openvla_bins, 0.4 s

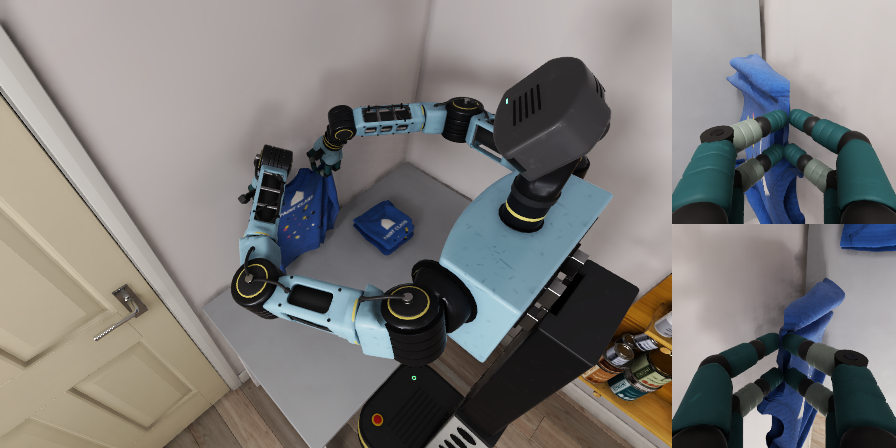R -47 -175 1118, -28 35 89, 63 77 -11, 0, tips 19 -10 129, 19 6 128, -19 7 128, -19 -8 129. L -199 -63 1025, -28 35 89, -63 -77 10, 0, tips 18 11 129, 19 -4 126, -19 -6 128, -19 7 129. Base. Camera 1146, -2 -65 -76

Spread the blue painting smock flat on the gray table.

149 156 128 128 128 128 0 128 128 128 128 128 128 128 128 128 128 128 128 148 156 128 128 128 128 0 128 128 128 128 128 128 128 128 128 128 128 128 128 128 128
